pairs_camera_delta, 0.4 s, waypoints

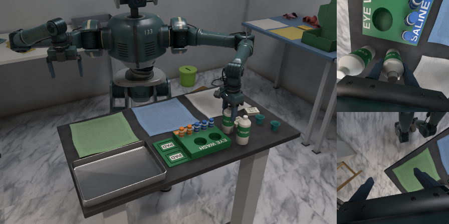R -440 -164 1286, 2 84 54, 100 -6 6, 110. L 259 13 1260, 2 84 55, -43 -49 76, 49. Base. Camera 1575, -1 -84 -54

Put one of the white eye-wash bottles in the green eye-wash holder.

L: position x=+0 y=-13 z=-9 grip=-5 | base forward=+0 left=+0 turn_left=+0.0
